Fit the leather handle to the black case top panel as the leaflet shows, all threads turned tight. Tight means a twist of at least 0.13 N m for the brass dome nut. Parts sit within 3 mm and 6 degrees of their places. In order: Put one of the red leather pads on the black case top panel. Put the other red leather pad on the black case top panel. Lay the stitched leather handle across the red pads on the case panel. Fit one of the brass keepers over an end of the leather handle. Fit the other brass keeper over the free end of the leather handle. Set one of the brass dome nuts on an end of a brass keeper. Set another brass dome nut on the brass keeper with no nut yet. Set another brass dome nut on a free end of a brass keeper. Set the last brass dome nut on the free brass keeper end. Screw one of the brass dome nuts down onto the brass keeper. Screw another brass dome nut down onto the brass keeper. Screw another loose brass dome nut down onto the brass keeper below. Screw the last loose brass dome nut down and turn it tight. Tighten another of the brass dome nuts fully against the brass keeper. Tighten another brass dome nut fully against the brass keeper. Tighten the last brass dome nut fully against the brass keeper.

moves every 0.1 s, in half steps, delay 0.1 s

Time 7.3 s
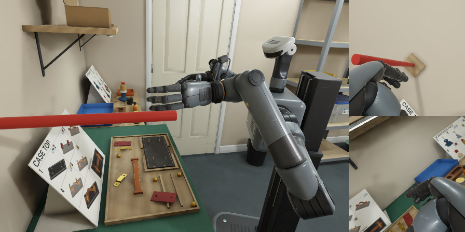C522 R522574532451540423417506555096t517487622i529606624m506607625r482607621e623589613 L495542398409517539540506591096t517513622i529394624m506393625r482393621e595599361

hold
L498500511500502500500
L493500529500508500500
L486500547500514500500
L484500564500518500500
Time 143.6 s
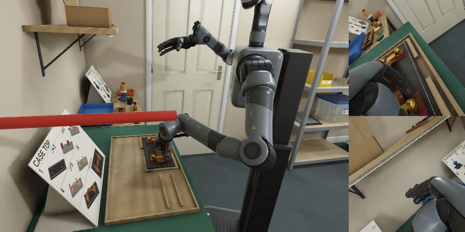C522 R495528545451540423417506556096t517487622i529606623m506607625r482607621e597544626 L495642473500600500534500406016t516476623i526431625m506457571r487460564e569588393

L500496500r500500503
L500492500m500500502
L500486500
L500476500
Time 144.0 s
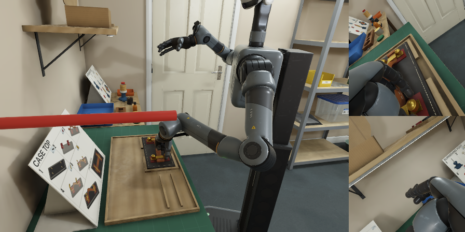C522 R495528545451540423417506556096t517487622i529606624m506607625r482607621e597544626 L495641473500600500534500406016t516476623i525431625m506456575r487460566e569587393

L500466500
L500458500
L500452500
L500454500
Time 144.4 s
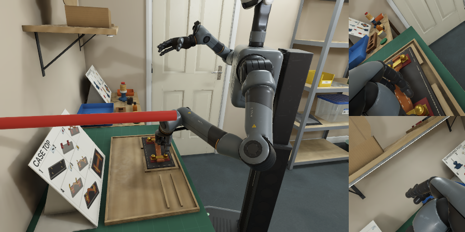C522 R495528545451540423417506556096t517487622i529606624m506607625r482607621e597544626 L495632473500600500534500406016t516476623i525431625m506456575r487460567e567585391

L500464500
L500476500
hold
hold
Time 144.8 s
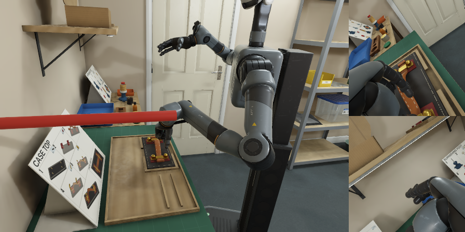C522 R495528545450540423417506556096t517487622i529606623m506607625r482607621e597544626 L495626473500600500534500406016t516476623i525431625m506456575r487460567e566584390

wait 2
L500500500i500499500
Lt500507501i501491502m500499508
Lt500519502i502478502m500491528
Lt500530500i503472500m500465545
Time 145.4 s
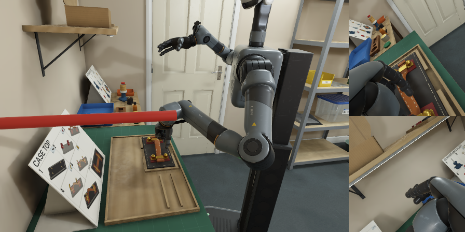C522 R495528545450540423417506556096t517487622i529606623m506607625r482607621e597544626 L495626473500600500534500406029t516483625i526421627m506456586r487460567e566584390

Lt501529497i502476497m500443538
Li502484497m500454521
Lt500509498i501491498m500472503
Lm500487499
